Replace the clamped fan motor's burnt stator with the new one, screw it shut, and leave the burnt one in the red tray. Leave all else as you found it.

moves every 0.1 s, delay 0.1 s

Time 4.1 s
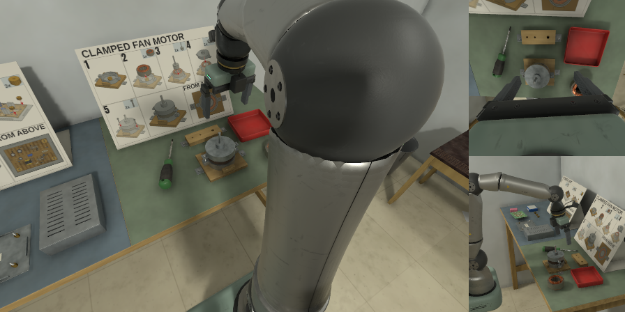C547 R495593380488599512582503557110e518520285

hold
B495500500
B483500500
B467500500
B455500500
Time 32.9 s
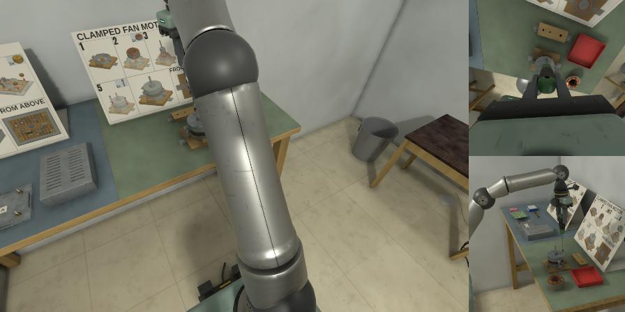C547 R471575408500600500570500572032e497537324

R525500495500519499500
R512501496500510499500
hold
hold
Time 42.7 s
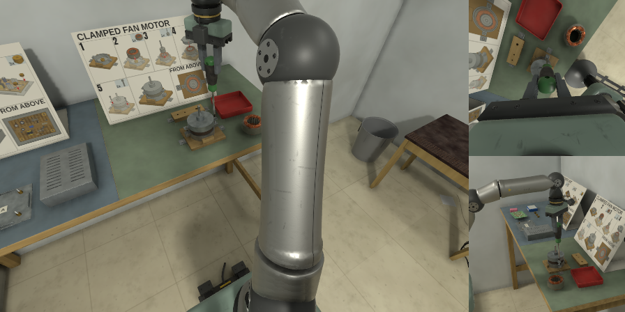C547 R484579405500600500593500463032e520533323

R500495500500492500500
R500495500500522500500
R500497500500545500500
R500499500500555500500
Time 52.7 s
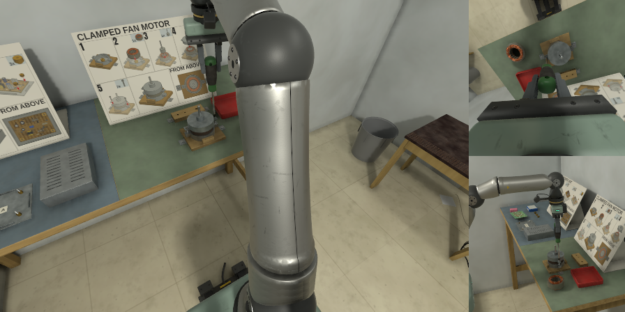C547 R484579405500600500407500464032e511531319

R500502500500443500500
R500502500500443500500
R501502500500443500500
R501502501500443500500
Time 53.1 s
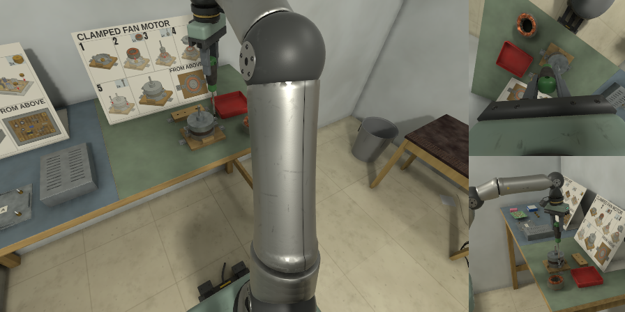C547 R484579405500600501467501405032e515532320

R500502501500442500500
R500502501500442500500
R500502500500443500500
R500502500500443500500
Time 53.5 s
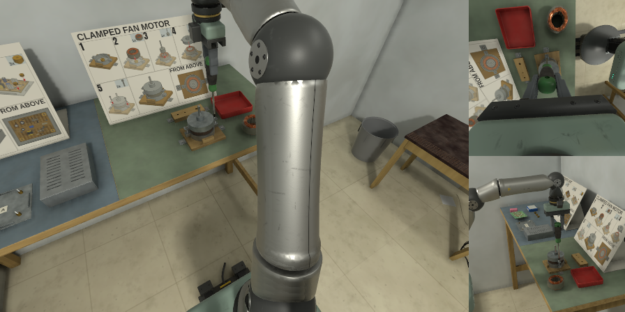C547 R484579405500600500552500415032e518532322

R500502500500443500500
R500501501500447500500
R500498501500467500500
R500494500500492500500
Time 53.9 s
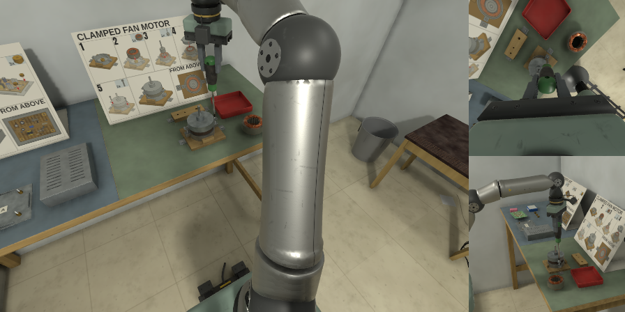C547 R484579405500600500597500477032e521533323

R500494499500522500500
R500497499500545500500
R501499500500555500500e496498498
R500500500500556500500
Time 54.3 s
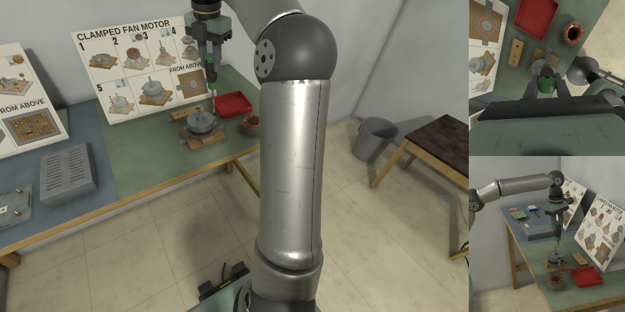C547 R484577405500600500579500439032e519533323

R500501500500556500500
R499500499500556500500
R500499500500557500500
R500499500500557500500
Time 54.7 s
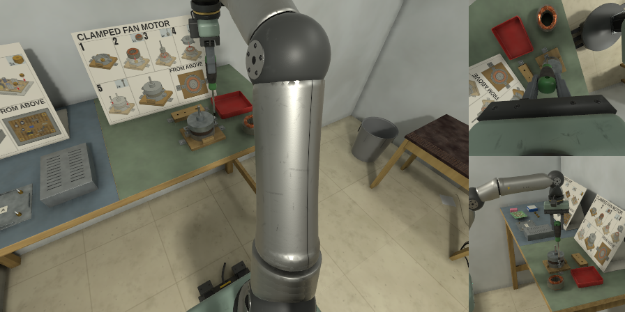C547 R484578405500600500504500400032e517532322

R500500500500556500500
R500500500500556501500
R499500500500557501500
R499500500499557500500
